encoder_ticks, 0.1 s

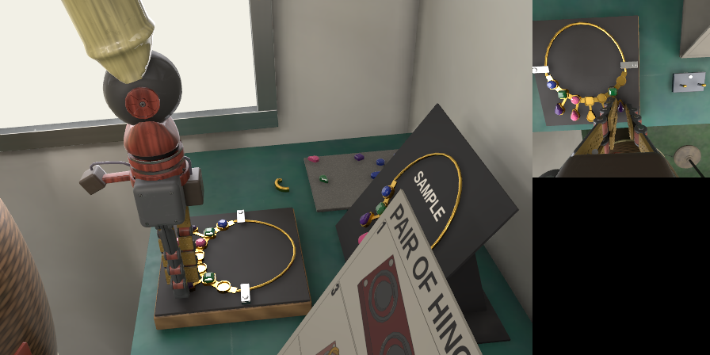R joints -26 9 40 118 -1 13 6, 364 159 53, 0 -1 -100, 35 -94 1, 18. Torso joints 258. Camera 660 -314 567, -27 79 -55, 96 29 -6
1756,2151,2502,3388,2033,2197,2120,18,258

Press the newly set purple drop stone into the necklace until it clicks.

1754,2143,2497,3392,2034,2206,2122,18,258
